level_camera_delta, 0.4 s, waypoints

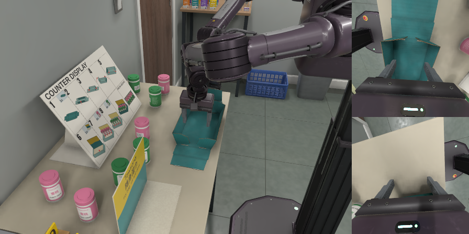R 132 688 1149, -2 100 1, 92 2 -38, 90. L 73 626 887, 3 99 16, -97 -1 26, 76. Base. Camera 712, 0 57 82, 100 0 0

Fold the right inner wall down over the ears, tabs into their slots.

R500501501500500500500 L488513450483501503526 B500500500
